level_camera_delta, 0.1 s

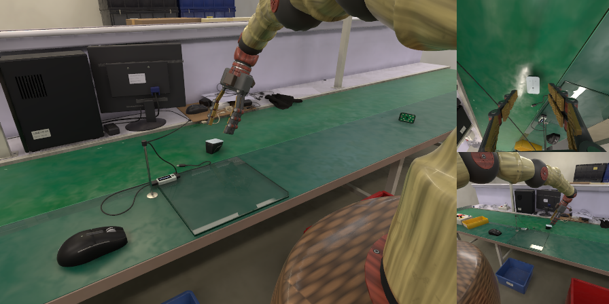R -32 342 913, -37 89 -25, 77 15 -63, 72. Camera 1181, -1 44 90, 100 1 0

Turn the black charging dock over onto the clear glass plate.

R492528496501501499500
